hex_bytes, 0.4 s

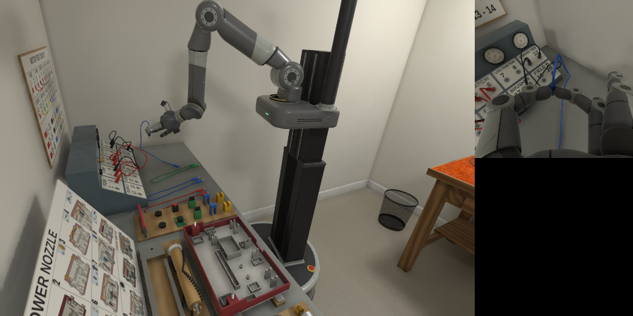R -412 443 1199, -85 52 13, 27 21 94, 4, tips 0 -16 159, 30 105 172, 0 11 161, -30 95 176. Base. Camera 609, 3 43 90, 100 -6 0

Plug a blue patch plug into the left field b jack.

6FA74DA82931B4A84DFFF800800800800800800800800800800800800800800800
